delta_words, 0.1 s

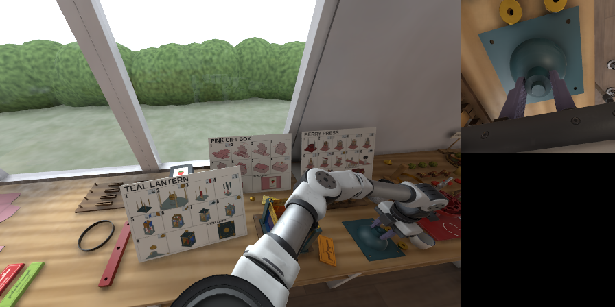R 582 614 276, 0 100 0, 10 0 -99, 33. Base. Head -7 39. Camera 674, 0 63 78, 100 0 0

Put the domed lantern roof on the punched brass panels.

R up 26 close 33 E499500
